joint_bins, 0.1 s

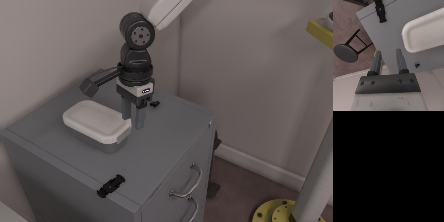R joints -10 58 72 6 43 -25, 687 113 914, 11 9 -99, 51 -86 -2, 34. Camera 731 626 1332, -17 -77 -61, -98 22 1

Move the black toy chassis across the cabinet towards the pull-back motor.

125 144 105 128 134 125 128
